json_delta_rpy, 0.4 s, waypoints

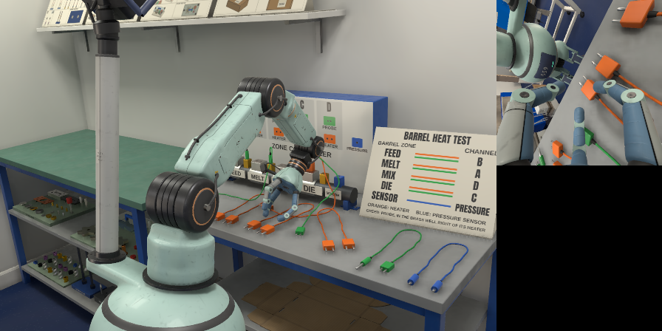R 382 106 859, -77 5 -64, 64 -5 -77, 50, tips 0 -33 147, 29 16 147, -28 16 147. Base. Camera -674 -780 1443, 70 64 -30, 66 -75 -7

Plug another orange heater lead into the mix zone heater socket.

{"arm": {"position": {"x": -8.8, "y": 2.0, "z": -27.1}, "rotation": {"roll": 0.4, "pitch": -0.6, "yaw": 0.0}, "thumb": {"thumb_x": 0.0, "thumb_y": 0.5, "thumb_z": 0.0}, "index": {"index_x": 0.0, "index_y": 0.4, "index_z": -0.1}, "middle": {"middle_x": -0.1, "middle_y": 0.1, "middle_z": -0.1}}, "base": {"forward": 0.0, "left": 0.3, "turn_left": 0.0}}
